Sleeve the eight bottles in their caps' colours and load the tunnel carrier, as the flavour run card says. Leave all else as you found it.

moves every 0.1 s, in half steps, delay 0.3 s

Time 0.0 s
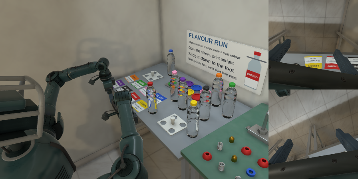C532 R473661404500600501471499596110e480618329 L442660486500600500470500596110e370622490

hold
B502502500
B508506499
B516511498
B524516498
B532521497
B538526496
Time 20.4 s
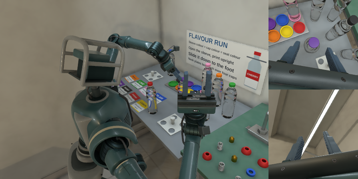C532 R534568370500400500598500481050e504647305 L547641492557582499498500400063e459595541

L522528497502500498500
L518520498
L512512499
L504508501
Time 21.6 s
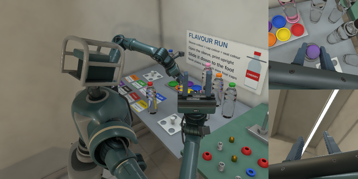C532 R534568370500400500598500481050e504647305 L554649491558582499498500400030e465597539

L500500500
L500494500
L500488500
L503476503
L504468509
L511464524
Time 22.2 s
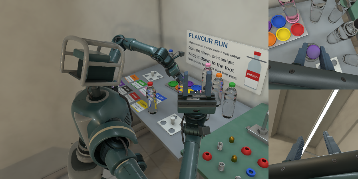C532 R534568370500400500598500481050e504647305 L554648491557582499498500400030e465597539

L519468541e491500506
L527476560e492508510
L534484572e497516513
L538492584e501522514
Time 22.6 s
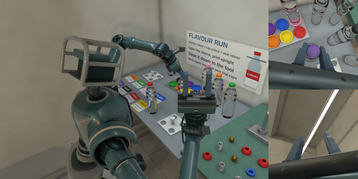C532 R534568370500400500598500481050e504647305 L556642497557582499498500400030e463596540

L541496587e507524513
L541496587e512522508
L540496583e515518503
L534496574e516516501
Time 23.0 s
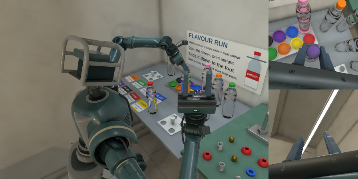C532 R534568370500400500598500481050e504647305 L564640515557582499498501400030e464601543

L527496560e516514501
L519496543e514508499
L514496526e510504498
L506496511e505502497
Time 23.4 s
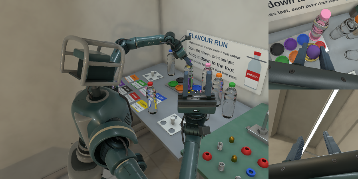C532 R534568370500400500598500481050e504647305 L572640531557582500498501400030e467605543

Le502500498
L498496500
hold
hold
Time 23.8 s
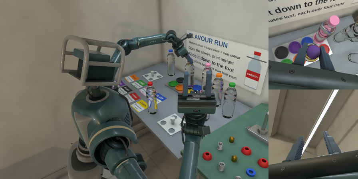C532 R534568370500400500598500481050e504647305 L574640535557582500498501400030e468606543

L501496506
L504496518498502500500
L507498531
L509498543
L511498549
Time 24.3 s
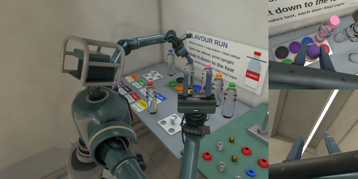C532 R534568370500400500598500481050e504647305 L574640536557582499498501400030e469606543

L511498551
L511498551
L510500547
L508506535
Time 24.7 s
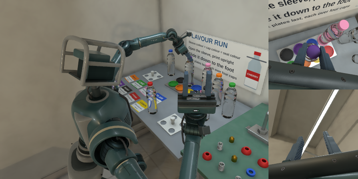C532 R534568370500400500598500481050e504647305 L576640546557582498497500400030e472609542

L505512522
L502516510
L500518502
L498518500
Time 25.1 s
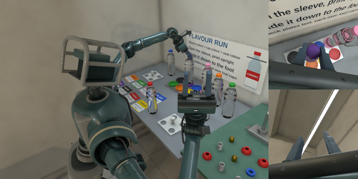C532 R534568370500400500598500481050e504647305 L578642555557582499498500400030e475611542

L498514498
L498510498
L500508498498500500500
hold
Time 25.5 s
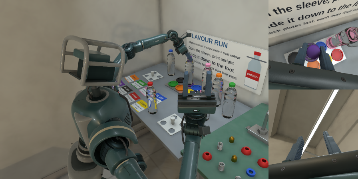C532 R534568370500400500598500481050e504647305 L578646556557582499498500400030e474613543

L502508498498500500500
hold
hold
L500506500498500500516
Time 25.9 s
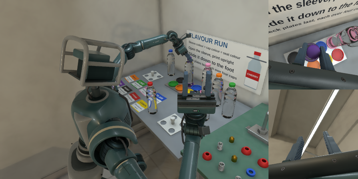C532 R534568370500400500598500481050e504647305 L578646556558582499498500400030e474613543

L500498500
L498488500
L494478499
L488468503
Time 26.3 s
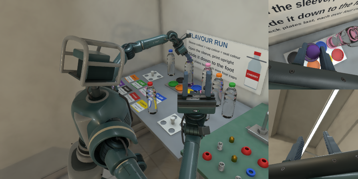C532 R534568370500400500598500481050e504647305 L578647556557582499498500400040e474613543

L484456510500496500520
L475448526500490500500e485474499
L467446544500486500500e482474500
L459454564500480500500e477482505
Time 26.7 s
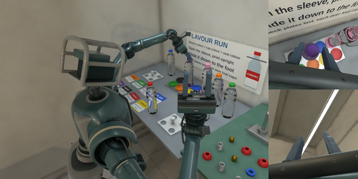C532 R534568370500400500598500481050e504647305 L577641556558582499498499400050e473611543

L452468580500474500500
L448484589500472500500
L444500594500470502500
L446518591500470502500
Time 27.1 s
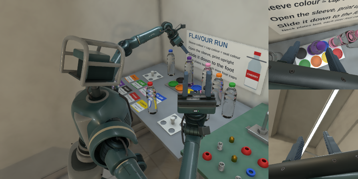C532 R534568370500400500598500481050e504647305 L568630567557582506511499401066e467607544

L450530589500470500500
L456538579500474500500
L462540563502478500500
L473532545502484500500
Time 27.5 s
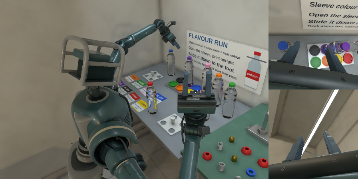C532 R534568370500400500598500481050e504647305 L558631585555582517530499405066e462608547

L483520526500490500500
L494508511500494500500
L499502504
L500500500
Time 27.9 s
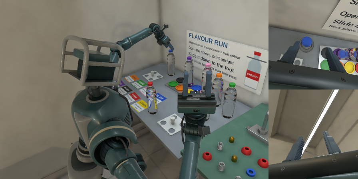C532 R534568370500400500598500481050e504647305 L549639600551582526547499412066e457612551

hold
L500500500
L502504502
L507510505500500500480
L512520510
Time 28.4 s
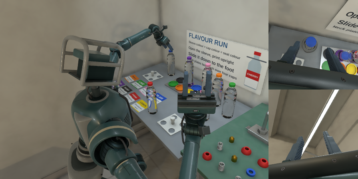C532 R534568370500400500598500481050e504647305 L548640601551582527548500412066e456613551

L515528513
L517530515
L517528515500500502500
L513522512
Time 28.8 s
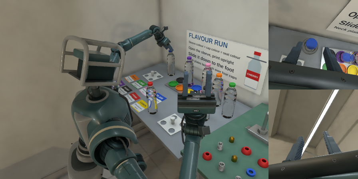C532 R534568370500400500598500481050e504647305 L551644603550582527548500412046e459614551

L510514506
hold
L502502502
hold
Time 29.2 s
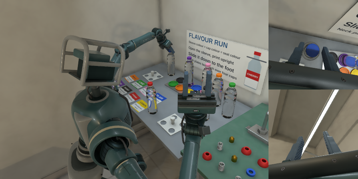C532 R534568370500400500598500481050e504647305 L553649605550582528548500412046e464616549

L500500500500500500460
L500500500500500500460
L500500500500500500460
L500500500500500500465
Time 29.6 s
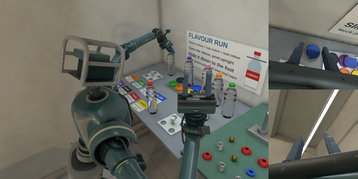C532 R534568370500400500598500481050e504647305 L554649605550582528548500412045e465616549

hold
hold
L500496498
L500492498
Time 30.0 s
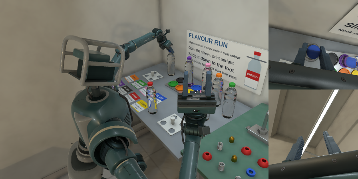C532 R534568370500400500598500481050e504647305 L554649605550582528548500412030e465616549

L500482498
L501472494
L501466484
L499466467e480476500
L497470449e468474505
L500478433
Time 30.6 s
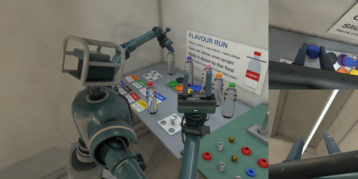C532 R534568370500400500598500481050e504647305 L554645604550582527548500412030e465615548

L499488418e464496512
L499492410
L498494406
L496496405
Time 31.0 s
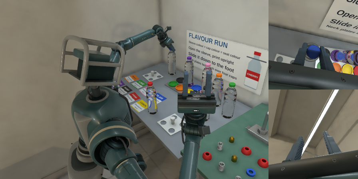C532 R534568370500400500598500481050e504647305 L554641590549582528548500412030e458611550

L492498408
L490498408
L492496408
L498496415e504480491
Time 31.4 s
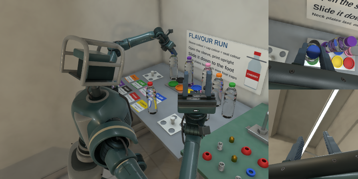C532 R534568370500400500598500481050e504647305 L553640569550582527548500412030e453610551

L511496420e517474484
L525498425502500500500e532476479
L540498430e547476471
L553498433e558476463
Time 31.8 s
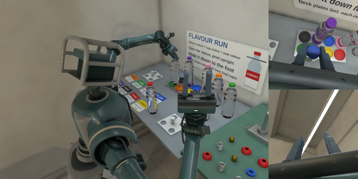C532 R534568370500400500598500481050e504646305 L554640550550582527548500412030e454606549

L554496439e559480461
L548498447e552486464
L534496460e539490471
L522496471e524494480
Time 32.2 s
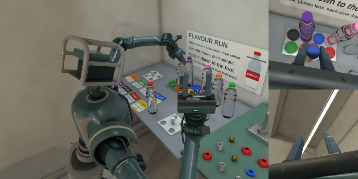C532 R534568370500400500598500481050e504647305 L564640536550582528548500412030e466601542

L513496483e514496489
Le505498495
hold
hold
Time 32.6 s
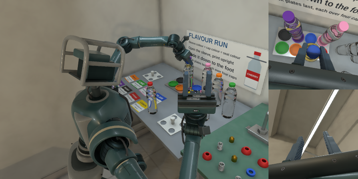C532 R534568370500400500598500481050e504647305 L570640529550582528548500412030e472600537

hold
L507496503
L516496509
L528498516
L538496523
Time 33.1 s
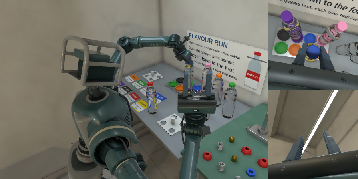C532 R534568370500400500598500481050e504647305 L571640529550582528548500412030e472600537

L542496526
L545496527500500498500
L545498527
L540500524
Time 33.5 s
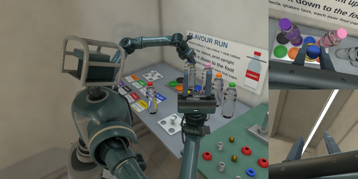C532 R534568370500400500598500481050e504647305 L578640534550582528548500412030e478602534

L530506516
L519512510
L508516507
L500518502
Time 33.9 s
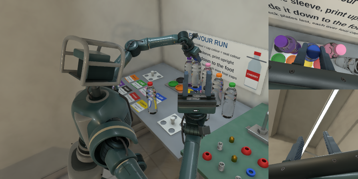C532 R534568370500400500598500481050e504647305 L587641540550582527548500412030e486606529

L498518498
L500514500
L500510500
L500508498
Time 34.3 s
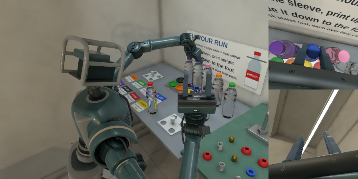C532 R534568370500400500598500481050e504647305 L589645541550582527548500412030e486608530

hold
hold
L500504500498500500516
L500498498
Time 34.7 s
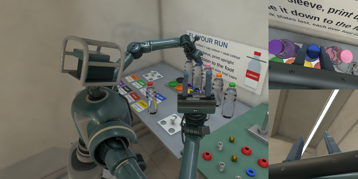C532 R534568370500400500598500481050e504647305 L588646541550582528548500412030e486608530

L498488498
L495480497
L492470493
L489460488500502500500
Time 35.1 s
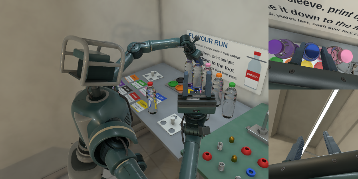C532 R534568370500400500598500481050e504647305 L588646540550582527548500412046e486608530

L486452472500506500500
L483448457500508500520e486466491
L482452436500512500500
L481458422500514500500
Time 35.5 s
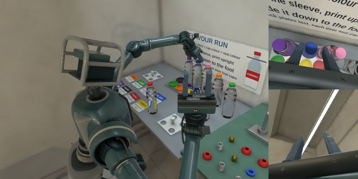C532 R534568370500400500598500481050e504647305 L586639538551582527547500412046e484604529

L481464412500516500500
L481466404500518500500
L481474402500518500500
L479482402500518502500
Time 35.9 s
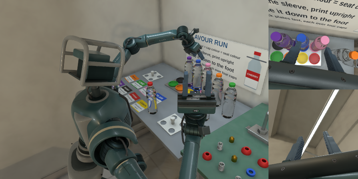C532 R534568370500400500598500481050e504647305 L583628524553582522539500408066e481597527

L479490402500518502500
L481500400500520500500
L481514402498520500500e504488483
L480526406498518500500
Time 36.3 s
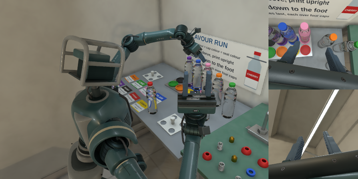C532 R534568370500400500598500481050e504647305 L578623502555582515526500403066e481593523

L480540408500518500500
L482550416500518500500
L484552428500516500500
L487546441500514500500
